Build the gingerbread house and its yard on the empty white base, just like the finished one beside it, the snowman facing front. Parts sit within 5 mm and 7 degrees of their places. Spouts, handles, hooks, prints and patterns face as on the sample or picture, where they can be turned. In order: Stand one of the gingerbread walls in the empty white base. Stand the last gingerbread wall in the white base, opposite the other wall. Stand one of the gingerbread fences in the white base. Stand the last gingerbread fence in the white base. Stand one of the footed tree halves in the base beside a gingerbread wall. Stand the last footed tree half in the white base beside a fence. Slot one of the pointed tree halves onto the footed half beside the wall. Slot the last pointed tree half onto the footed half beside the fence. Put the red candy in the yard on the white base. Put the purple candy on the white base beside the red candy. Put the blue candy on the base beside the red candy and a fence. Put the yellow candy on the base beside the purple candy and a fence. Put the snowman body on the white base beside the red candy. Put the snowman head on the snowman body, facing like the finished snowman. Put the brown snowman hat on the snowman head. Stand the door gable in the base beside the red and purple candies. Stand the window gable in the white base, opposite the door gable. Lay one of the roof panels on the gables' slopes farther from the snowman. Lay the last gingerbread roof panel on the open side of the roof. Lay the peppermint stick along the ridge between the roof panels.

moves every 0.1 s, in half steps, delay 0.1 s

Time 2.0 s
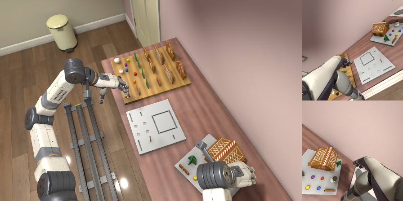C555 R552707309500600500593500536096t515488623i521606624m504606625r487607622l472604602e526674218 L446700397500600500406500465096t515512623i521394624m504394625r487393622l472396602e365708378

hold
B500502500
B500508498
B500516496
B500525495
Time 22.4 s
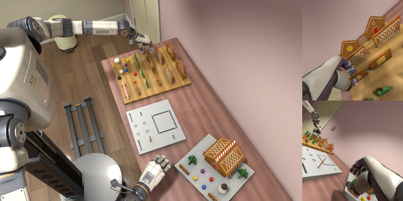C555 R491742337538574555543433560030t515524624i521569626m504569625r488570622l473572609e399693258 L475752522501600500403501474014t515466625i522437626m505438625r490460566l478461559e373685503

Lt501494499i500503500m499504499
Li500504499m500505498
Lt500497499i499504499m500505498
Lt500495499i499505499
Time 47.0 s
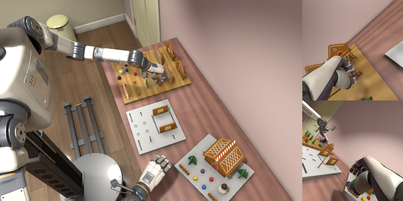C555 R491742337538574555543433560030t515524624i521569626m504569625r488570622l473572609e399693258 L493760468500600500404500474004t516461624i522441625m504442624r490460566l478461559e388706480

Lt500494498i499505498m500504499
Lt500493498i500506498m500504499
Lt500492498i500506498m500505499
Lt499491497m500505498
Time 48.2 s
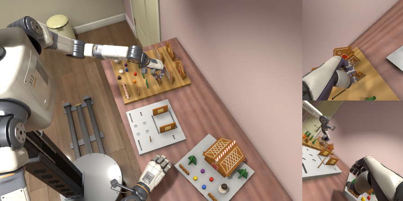C555 R491742337538574555543433560030t515524624i521569626m504569625r488570622l473572609e399693258 L492752468500600500404500474001t515461625i522444625m505445624r490460566l478461559e388704482

hold
L499478494
L497458486
L492442465
L485444440e507500496
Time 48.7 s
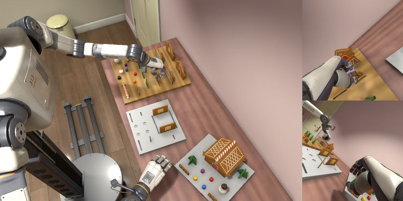C555 R491742337538574555543433560030t515524624i521569626m504569625r488570622l473572609e399693258 L492748467500600500404500474001t515461625i522444625m505445624r490460566l478461559e388703483

L479454415500500502500
L474468401
L472482393498500502500
L472492392
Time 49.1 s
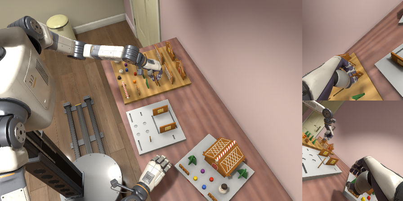C555 R491742337538574555543433560030t515524624i521569626m504569625r488570622l473572609e399693258 L489739452500600500404500474001t515461625i522444625m505445624r490460566l478461559e390705479

L472498392498500502500
L471500390
L472500392498500502500
L472500392e517520439
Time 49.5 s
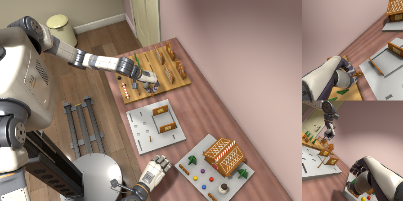C555 R491742337538574555543433560030t515524624i521569626m504569625r488570622l473572609e399693258 L483738430499600499404499473001t515461625i522444625m505445624r490460566l478461559e392711468

L471500390498502502500
L474500391
L471500390499500504500
L472502392
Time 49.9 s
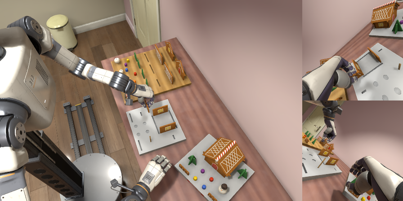C555 R491742337538574555543433560030t515524624i521569626m504569625r488570622l473572609e399693258 L477738408498600498403497474001t515461625i522444625m505445624r490460566l478461559e395715455

L471504390
L472510393e509506430
L472522393498502502500
L475534405
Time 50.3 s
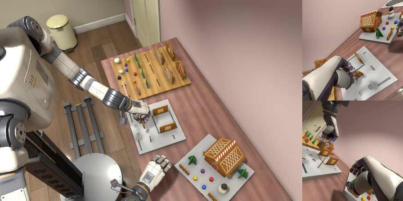C555 R491742337538574555543433560030t515524624i521569626m504569625r488570622l473572609e399693258 L472739386496600498404496474001t515461625i522444625m505445624r490460566l478461559e397717439

L482548426
L487556452e498500482
L493550479e510496510
L499538494e512496516
